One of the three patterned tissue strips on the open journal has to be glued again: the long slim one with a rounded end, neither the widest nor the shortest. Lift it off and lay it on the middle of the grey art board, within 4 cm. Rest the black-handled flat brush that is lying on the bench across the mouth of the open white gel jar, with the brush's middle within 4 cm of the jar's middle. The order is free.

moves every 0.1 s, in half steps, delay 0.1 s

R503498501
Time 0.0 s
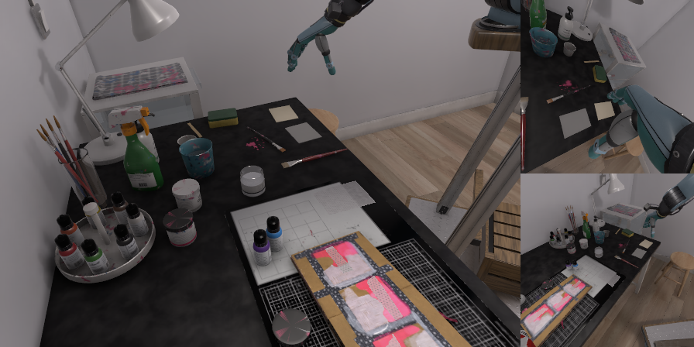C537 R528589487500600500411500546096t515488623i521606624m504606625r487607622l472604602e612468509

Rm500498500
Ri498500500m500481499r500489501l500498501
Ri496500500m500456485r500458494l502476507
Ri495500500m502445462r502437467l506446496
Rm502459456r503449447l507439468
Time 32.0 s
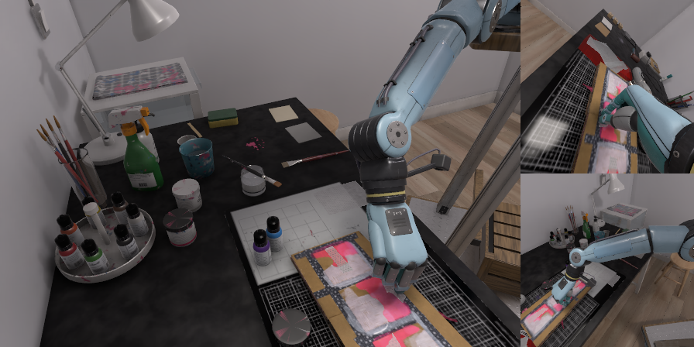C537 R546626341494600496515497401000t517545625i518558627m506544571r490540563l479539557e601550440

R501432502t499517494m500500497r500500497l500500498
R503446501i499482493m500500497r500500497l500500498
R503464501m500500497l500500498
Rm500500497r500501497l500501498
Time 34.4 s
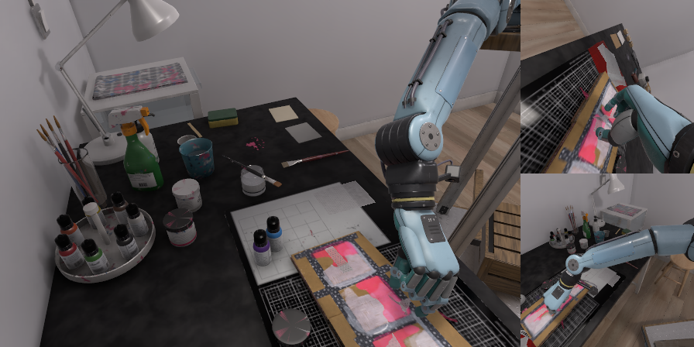C537 R548624332468593485539498408023t515521624i515573626m506544574r490540566l478539559e605546437

Ri499499499
R499508498
hold
hold
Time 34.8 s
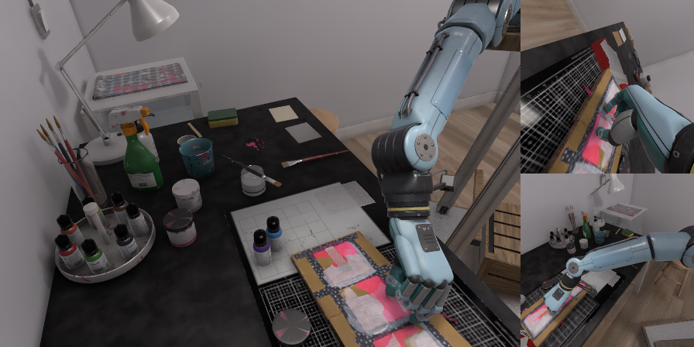C537 R547627331467593484539498408022t515521624i515572625m506544574r490540566l479539560e605552437

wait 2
Rt500502500i500498500
Rt500504500i500496500
Rt500504500
Rt500504500i500496500
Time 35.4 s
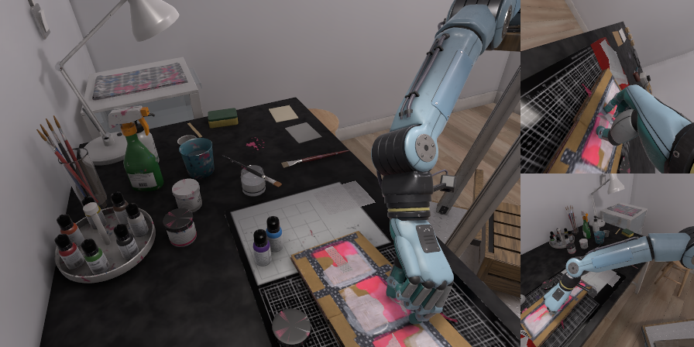C537 R547627331467593484539498408018t515524624i515570625m506544574r490540566l479539560e605552437

Rt500504500i500496500
Ri500496500
Rt500504500i500496500
Ri500496500
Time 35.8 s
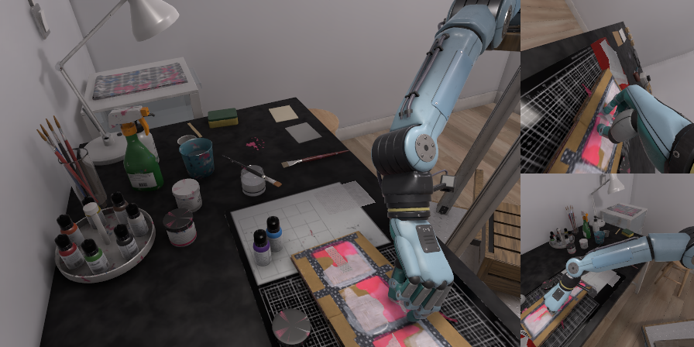C537 R547628331467593484539498408012t515528624i515566625m506544574r490540566l479539560e605552437

Rt500504500i500496500
Rt500503500i500496500
Rt500504500i500496500
Rt500504500i501496500
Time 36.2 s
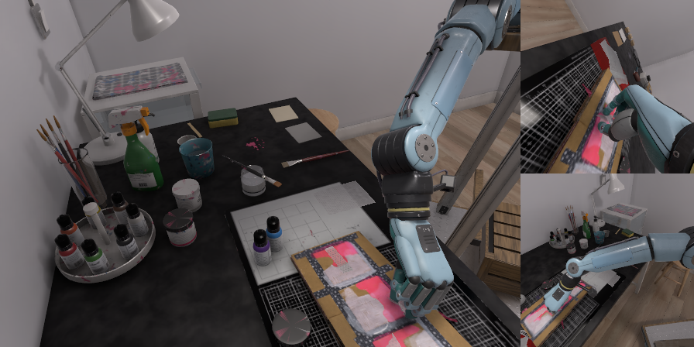C537 R547627331467593484539498408006t515532624i515562625m506544574r490540566l479539560e605552437

Rt500504500i501495500
Rt500504500i501495500
Rt500504500i500495500
Rt500504500i500495500
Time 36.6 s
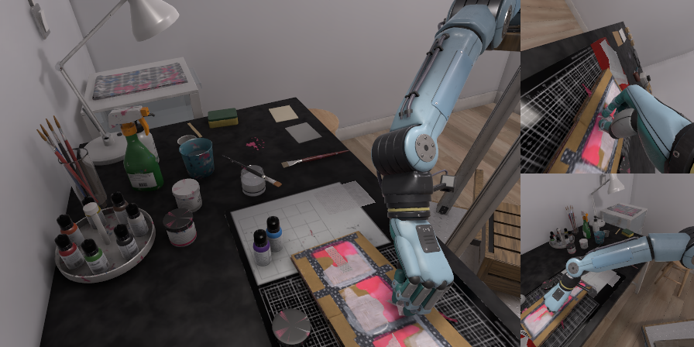C537 R547628331467593484539498408000t515537624i516556626m506544574r490540566l479539560e605552437

Rt500504500i500495500
Rt500504500i501495499
Rt500505500i501494498
Rt500507499i500498499
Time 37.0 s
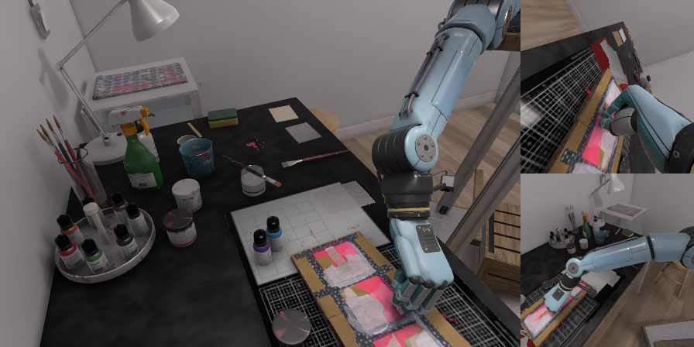C537 R547627331467593484539498408000t515538625i517552626m506544574r490540566l479539560e605552437

Rt501508497i501494498m500500499r500500499l500500499
Rt501513496i502490497m500500497r500500497l500500497
Rl501500497
Rm500500497r500500497
Rm500500497r500500497l501501497
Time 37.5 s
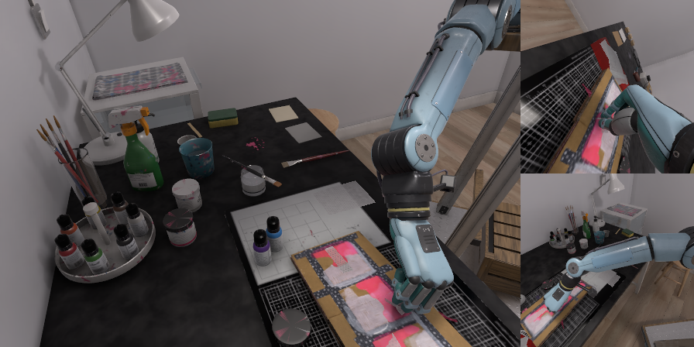C537 R547627331467593484539498408000t515538626i517551625m506544573r490540564l479539558e605552437

Rm500500497
Rm500500497r500500497l500500498
Rm500500497r500500497l500501498
Rm500500497r500501498
Rm500500497r500501498
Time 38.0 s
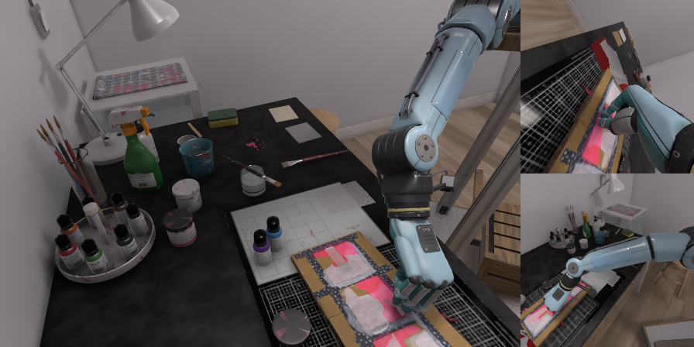C537 R547627331467593484539498408000t515538626i517551626m506544567r490540560l479540554e605552437

Rm500501498l500501499
Rr499501499
hold
R502490503r500501499
R502470506r500501499
R498446516501500497500
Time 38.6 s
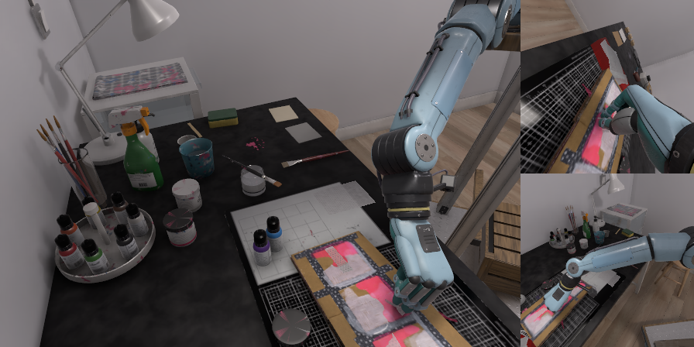C537 R547627331467593484539498408000t515538626i517551626m506545564r490541558l479541552e605552437

R496422529504502492500
R490414550508504483500
R488422568513508472500
R482438584515512466500
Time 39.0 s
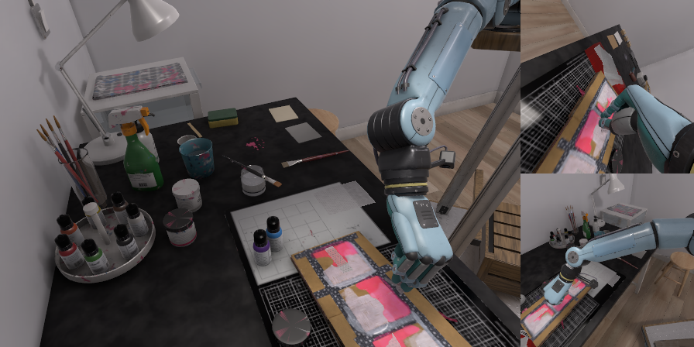C537 R546617336472595486538498407000t515538626i517551626m506545564r490542557l478541552e603542439

R479456594518514462500
R483468589515512466500
R488480564510508476500
hold
